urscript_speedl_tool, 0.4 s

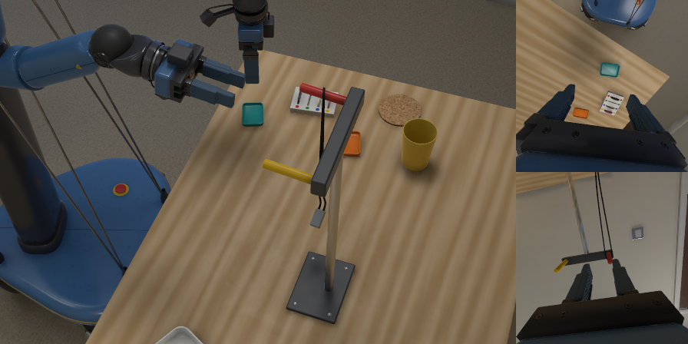R -74 953 948, 93 14 -35, 35 1 94, 38. L -49 1180 1257, 0 100 0, 4 0 100, 94. Base. Camera 1382, -3 78 63, 100 3 0

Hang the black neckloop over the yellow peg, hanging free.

speedl(in_tool([-0.014, 0.008, 0.005, 0.01, -0.09, 0.02]), a=5) # right
rq_move(152) # right
speedl(in_tool([0.000, 0.000, 0.000, 0.00, 0.00, 0.00]), a=5) # left
rq_move(0) # left
set_base([0.000, 0.000, 0.000])
